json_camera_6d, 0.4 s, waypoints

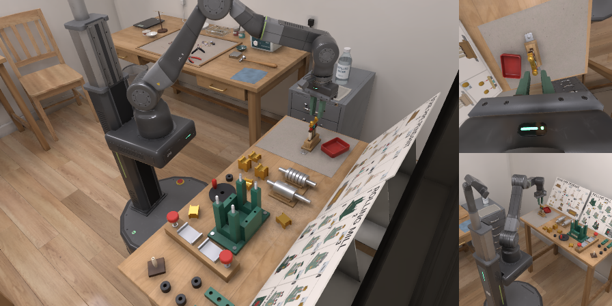R 307 -142 1102, 6 76 64, -66 -45 60, 22. Base. Camera 753, -7 -76 -64
{"arm": {"position": [0.307, -0.142, 1.102], "rotation": [-0.748, 0.462, -0.476, -0.660, -0.451, 0.600], "gripper": 0.022}, "base": [0.000, 0.000, 0.000]}

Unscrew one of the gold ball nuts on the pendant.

{"arm": {"position": [0.308, -0.130, 1.111], "rotation": [-0.748, 0.462, -0.476, -0.660, -0.450, 0.601], "gripper": 0.022}, "base": [0.000, 0.000, 0.000]}
